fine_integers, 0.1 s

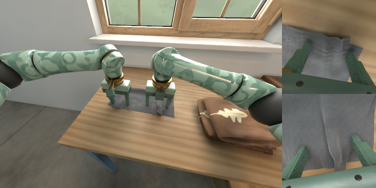R 567 -1 794, 1 0 -100, 3 -100 0, 81. L 548 177 794, 0 0 -100, -1 100 0, 66. Base. Head 12 43. Camera 269 17 1133, 72 15 -68, 20 -98 0
56741,-53,79376,31382,501,144,8053,54820,17676,79400,115,-31398,-6,6577,0,0,0,2013,7520

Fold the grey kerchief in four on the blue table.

56805,-553,79109,31364,511,66,8502,54843,18142,79133,112,-31401,-12,6980,3,1,4,2011,7516
